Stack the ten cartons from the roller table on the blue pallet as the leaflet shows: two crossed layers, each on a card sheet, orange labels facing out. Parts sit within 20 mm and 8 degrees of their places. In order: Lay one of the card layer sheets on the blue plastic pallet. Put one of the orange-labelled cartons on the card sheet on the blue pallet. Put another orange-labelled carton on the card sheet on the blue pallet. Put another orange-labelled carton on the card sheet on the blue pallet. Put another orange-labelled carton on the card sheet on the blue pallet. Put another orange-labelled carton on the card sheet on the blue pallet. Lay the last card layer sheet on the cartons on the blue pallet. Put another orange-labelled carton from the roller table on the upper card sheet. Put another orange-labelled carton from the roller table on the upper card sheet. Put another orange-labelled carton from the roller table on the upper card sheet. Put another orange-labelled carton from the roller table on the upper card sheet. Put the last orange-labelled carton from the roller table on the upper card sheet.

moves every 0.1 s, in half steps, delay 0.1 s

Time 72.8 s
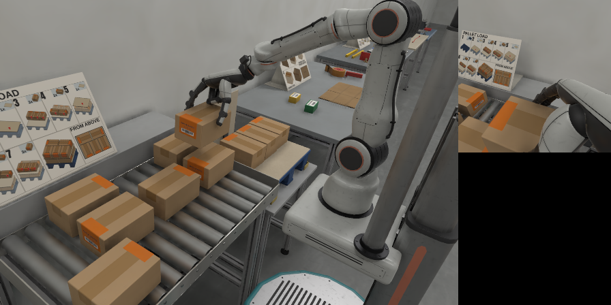C531 R494629524472587460418499557112t521503677i533636679m509636678r485561579l469560572e602530463

R604510542
R601512541
R601518541
R601520541
R601524541
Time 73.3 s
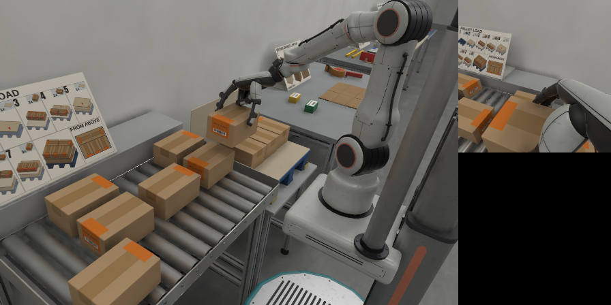C531 R521633535471587460418499557112t521503677i533636679m509636678r485561579l469560572e604530461

R601526539
R599528540t503532499m499481499
R597530540
R597536540499500496500
R594540539
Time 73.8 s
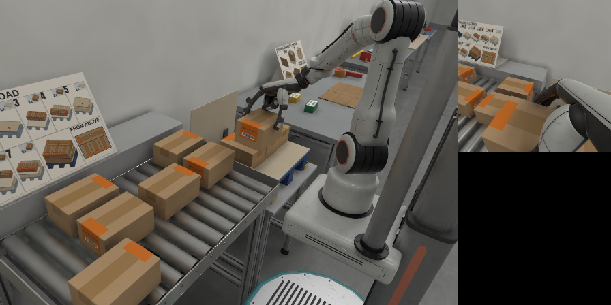C531 R548641546471587460418499557112t522503677i533637679m509636678r485561579l469560572e604530470

R592544538
R591548536
R584552532
R572554527
R551548521
